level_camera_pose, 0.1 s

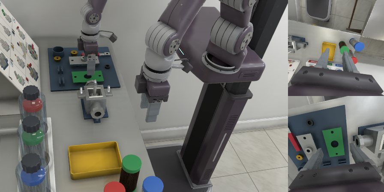R -112 763 1041, 0 100 0, 27 -1 -96, 86. L 97 586 623, 1 100 0, 27 0 -96, 43. Base. Camera 1698, 9 65 76, 99 -14 0
R472691510500600500527499404086 L524646406501600500527500404043 B500500500

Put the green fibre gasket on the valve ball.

R472698511500600500527500404086
